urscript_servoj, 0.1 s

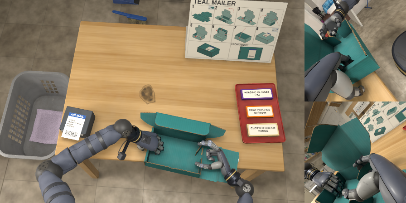R joints -19 15 9 108 107 -49 -10, 424 -158 817, 15 98 -10, 98 -13 16, 65, tips 22 9 125, 24 89 126, 7 89 125, -10 40 64, -21 40 58. L joints 51 36 -69 98 86 -64 -49, 446 51 757, 0 0 -100, 16 99 0, 47, tips 15 -16 124, 21 -79 125, 4 -78 125, -13 -78 122, -28 -81 110. Torso joints 626. Base. Camera 95 11 2124, 39 3 -92, 5 -100 -1
servoj([-0.3268, 0.2553, 0.1584, 1.8841, 1.8684, -0.8547, -0.1782]) # right
rq_move(82) # right
set_thumb([0.022, 0.009, 0.125]) # right
set_index([0.024, 0.089, 0.126]) # right
set_middle([0.007, 0.089, 0.125]) # right
set_ring([-0.010, 0.040, 0.064]) # right
set_little([-0.021, 0.040, 0.058]) # right
servoj([0.8960, 0.6197, -1.2043, 1.7131, 1.5050, -1.1215, -0.8523]) # left
rq_move(130) # left
set_thumb([0.015, -0.016, 0.124]) # left
set_index([0.021, -0.079, 0.125]) # left
set_middle([0.004, -0.078, 0.125]) # left
set_ring([-0.013, -0.078, 0.122]) # left
set_little([-0.028, -0.081, 0.110]) # left
set_torso([0.626])
set_base([0.000, 0.000, 0.0000])

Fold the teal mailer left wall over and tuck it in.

servoj([-0.3253, 0.2485, 0.1596, 1.8699, 1.8736, -0.8616, -0.1961]) # right
rq_move(72) # right
set_thumb([0.015, 0.006, 0.125]) # right
set_middle([0.006, 0.089, 0.125]) # right
servoj([0.8990, 0.6187, -1.2041, 1.7107, 1.5060, -1.1259, -0.8516]) # left
rq_move(129) # left
set_thumb([0.015, -0.017, 0.125]) # left
set_index([0.021, -0.077, 0.125]) # left
set_middle([0.003, -0.080, 0.126]) # left
set_little([-0.028, -0.080, 0.109]) # left
set_base([0.000, 0.000, -0.0001])
